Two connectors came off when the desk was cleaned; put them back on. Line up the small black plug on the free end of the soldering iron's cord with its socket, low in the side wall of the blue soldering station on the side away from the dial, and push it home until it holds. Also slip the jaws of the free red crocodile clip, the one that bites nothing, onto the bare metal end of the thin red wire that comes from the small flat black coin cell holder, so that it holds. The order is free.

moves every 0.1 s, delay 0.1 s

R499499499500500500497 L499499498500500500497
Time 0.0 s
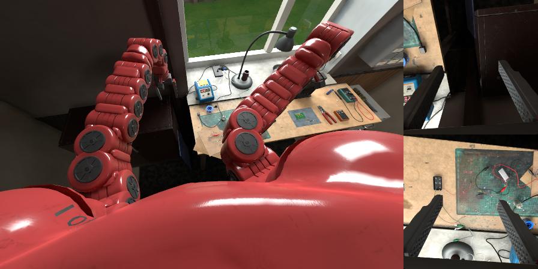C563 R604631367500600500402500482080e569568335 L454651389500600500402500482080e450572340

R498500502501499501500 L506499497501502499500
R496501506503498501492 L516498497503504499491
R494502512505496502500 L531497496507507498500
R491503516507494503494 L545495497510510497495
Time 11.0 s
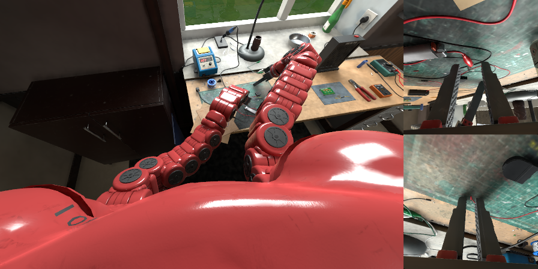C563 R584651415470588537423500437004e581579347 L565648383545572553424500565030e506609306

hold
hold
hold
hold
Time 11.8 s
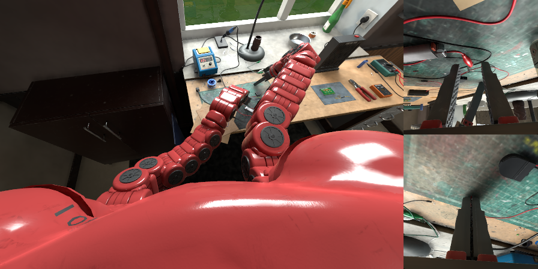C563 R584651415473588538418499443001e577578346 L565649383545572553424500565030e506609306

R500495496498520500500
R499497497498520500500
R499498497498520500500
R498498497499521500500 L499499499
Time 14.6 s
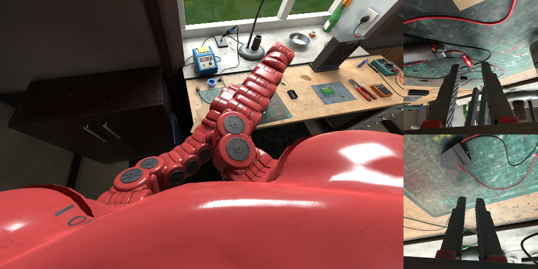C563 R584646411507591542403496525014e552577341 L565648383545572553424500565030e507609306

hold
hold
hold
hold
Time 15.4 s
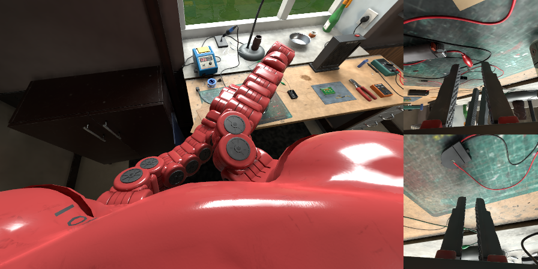C563 R584645412507591542403496525014e552577341 L565648383545572553424500565030e507609306

hold
hold
hold
hold
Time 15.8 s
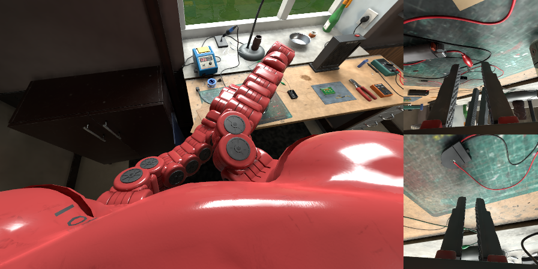C563 R584645412507591542403496525014e552577341 L565648383545572553424500565030e507609306

hold
hold
hold
R500498499500496500500
R501497500501492499500
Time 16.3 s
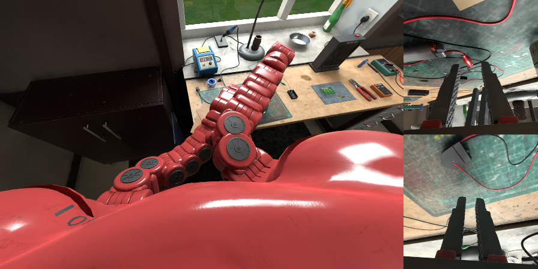C563 R584645412507591542403496525014e552577341 L565648383545572553424500565030e507609306

R502496500501486498500
R503495500501482498500e514504501
R503495499501480498500e518509501 Le499500502
R503497498501480498500e518509500 Le499500502
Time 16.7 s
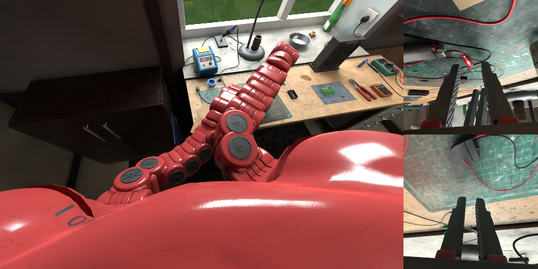C563 R585645412502590543400499507014e557578341 L565648383545572553424500565030e507609306

R501498495503480499500
R501498492504480501500
R501498488505481502500e522517489 Le499500501
R501498488505483502500e528533484
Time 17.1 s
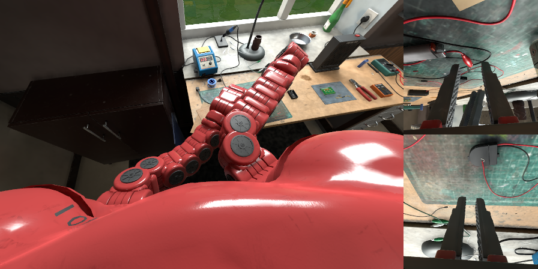C563 R586644411492589545401500484014e562579339 L565648383545572553424500565030e507609306

R499500486505482502500e533538480
R496501484505481502500e534532480
R496501483506480503500e533523482
R498500483506480503500e534519485
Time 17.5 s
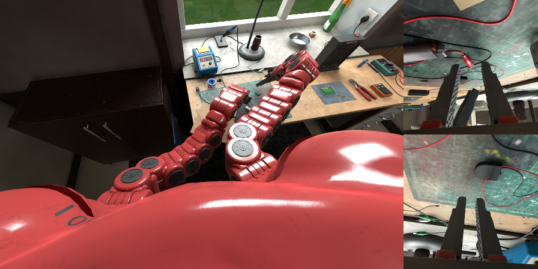C563 R586644406479586547408500461014e573590332 L565648383545572553424500565030e507609306

R499500485505482503500e532516488
R499500487504486503500e526513492
R498500491503491503500e517509496
hold
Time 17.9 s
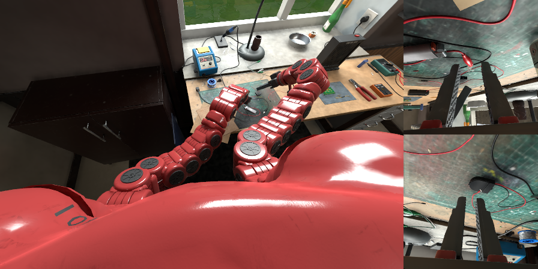C563 R585646400465581546420500439014e585598326 L565648383545572553424500565030e507609306

R499497498
R499497499500500500500
R500498499
hold
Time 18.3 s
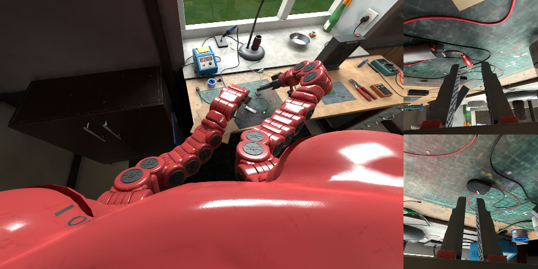C563 R585645400463581546422500438014e586598325 L565648383545572553424500565030e507609306

hold
hold
R499498499500500499500
R499499498498501497500 L499498499500501500500
R499499498497503493497e496503502 L499498499501502499500
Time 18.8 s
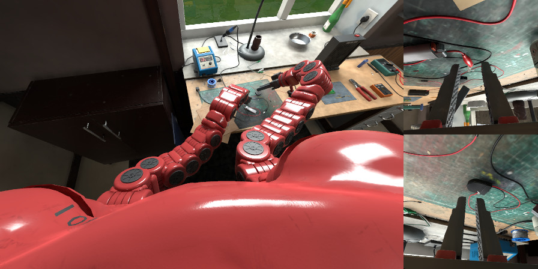C563 R585645400464581546422500438014e585597326 L565648383545572553424500565030e507609306

R498500498495506489500 L499498499501503499500
R497500498493508485500e487505503 L500499498501503499500
R497500497492509483500 L500499499501503499500
R499499498493509483500e479502511 L500499499501503499500
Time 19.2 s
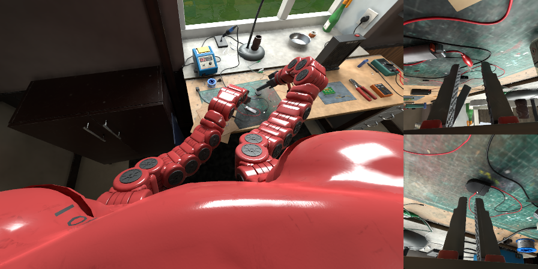C563 R585646399477588542418507443011e582598326 L565647383547571552426500567030e506610306

R498499498493509483500 L500499498501503499500
R498499497492509483500 L500498498501503500500
R498498497493508485503 L499498498501503500500
R499497497495505489500
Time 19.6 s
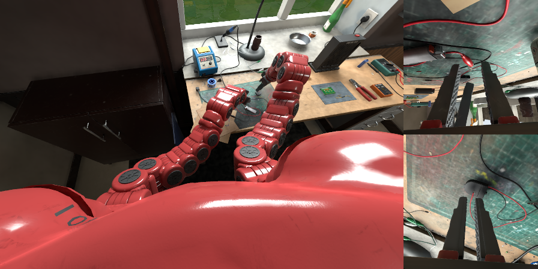C563 R584646399502594535415520451011e573598330 L565647383550570551428500570030e504610306

R499498498497503494500 L499499498500502499500
R500498498499501497495
L500499499
hold
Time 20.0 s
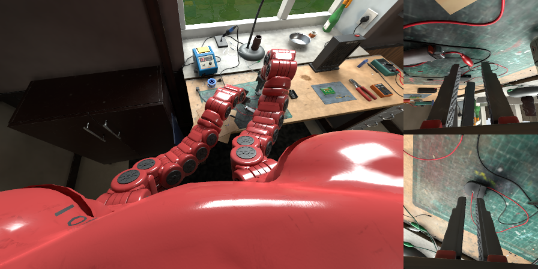C563 R584646398514595530415527455014e567598333 L565647383552569550430500572030e504610307

hold
hold
hold
R499499499505498503500
R499499499510496506500e530513480
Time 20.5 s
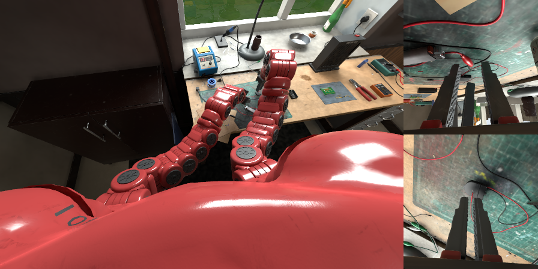C563 R584645399513594532415527454007e568598332 L565647383552569550430500572030e504610307

R501500498512494507500
R501501498513494508500
R499501498513494508500
R499502498513494508500
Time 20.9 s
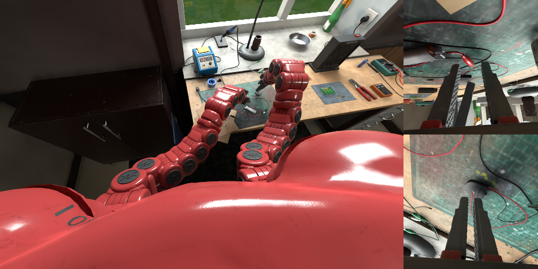C563 R584646398502589546416527452007e581605321 L565647383552569550430500572030e503610307

R499501499514493508500
R500502498513494508500
R500500498509496505500
hold
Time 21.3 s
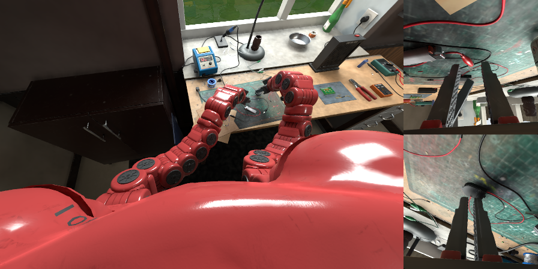C563 R584647398491581558417527450007e588610313 L565647383552569550430500572030e503610307

R499499499501499501500
hold
hold
R501499499
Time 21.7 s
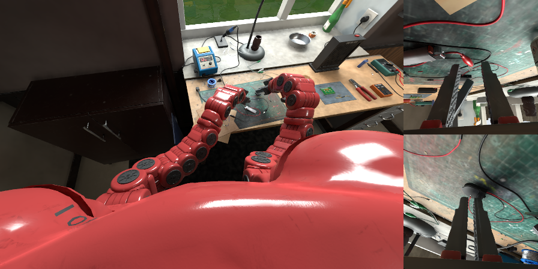C563 R584647398489579560418527450007e589611311 L565648383552569550430500572030e503610307

R501499499500500500493
hold
hold
hold
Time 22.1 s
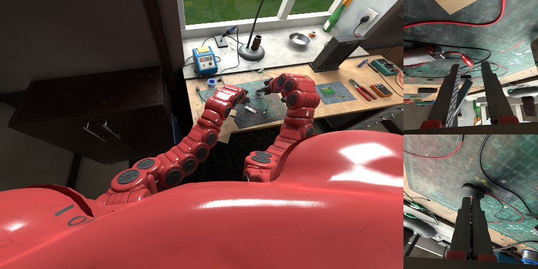C563 R584647398489579560418527450001e590611311 L565648383552569550430500572030e503610307

hold
hold
L499499499500497500495
L499500499500495500491
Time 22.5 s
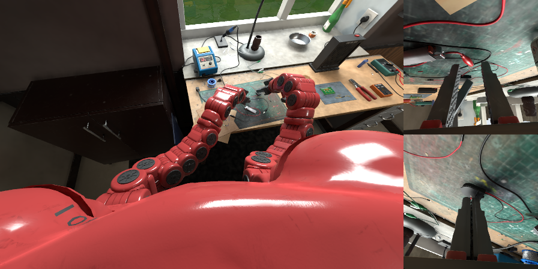C563 R584647398489579560418527450001e590611311 L565648383551569551430500571030e504610307

L500501498500494500500
L499500498501494500500
hold
L499499499500497500500
